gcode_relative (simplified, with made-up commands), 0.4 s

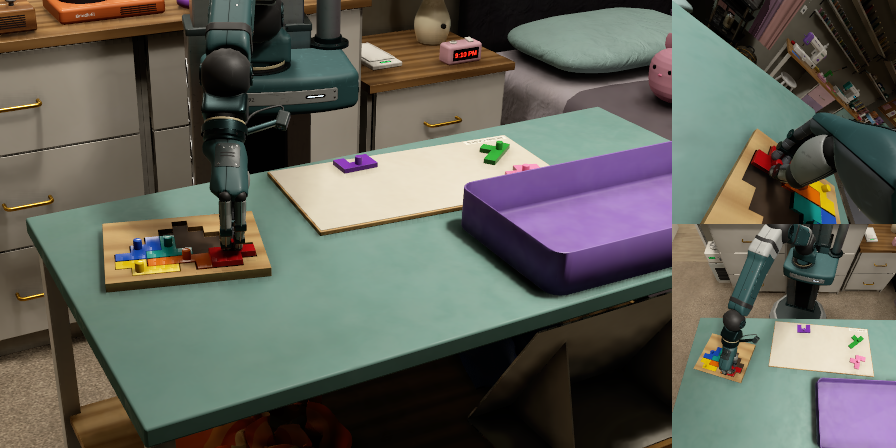R 766 -129 39, 4 -6 -100, 99 -14 5, 5, tips 15 36 125, 24 56 125, 6 56 126. Camera 2045 -248 712, -87 18 -45, 20 98 1

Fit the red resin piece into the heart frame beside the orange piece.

G91 G1 X0.4 Y-0.3 Z-7.4 A0.3 B0.0 C0.1 S0.1
